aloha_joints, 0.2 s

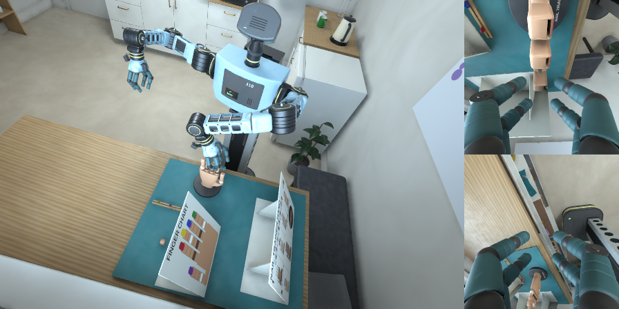R joints 109 120 -84 129 -77 102 20, 283 -442 290, 17 13 -98, -98 15 -15, 31, tips 19 -24 131, 19 24 131, -19 23 131, -19 -24 131. L joints 113 5 -116 87 -68 102 -100, 421 83 231, -11 52 -84, -99 -15 3, 37, tips 19 24 130, 19 -29 130, -19 -21 131, -19 21 131. Torso joints 758. Base. Camera 970 275 1051, -59 -17 -79, -45 88 15
[1.970, 0.095, -2.018, 1.519, -1.189, 1.778, -1.745, 0.33, 0.019, 0.024, 0.130, 0.019, -0.029, 0.130, -0.019, -0.021, 0.131, -0.019, 0.021, 0.131, 1.897, 2.089, -1.463, 2.245, -1.352, 1.780, 0.342, 0.28, 0.019, -0.024, 0.131, 0.019, 0.024, 0.131, -0.019, 0.023, 0.131, -0.019, -0.024, 0.131, 0.758, 0.000, 0.000, 0.000]

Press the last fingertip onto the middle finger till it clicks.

[1.983, 0.101, -2.009, 1.517, -1.181, 1.792, -1.752, 0.29, 0.019, 0.024, 0.131, 0.019, -0.024, 0.131, -0.019, -0.023, 0.131, -0.019, 0.023, 0.131, 1.897, 2.089, -1.463, 2.245, -1.352, 1.779, 0.342, 0.28, 0.019, -0.024, 0.131, 0.019, 0.024, 0.131, -0.019, 0.024, 0.131, -0.019, -0.024, 0.131, 0.758, 0.000, 0.000, 0.000]
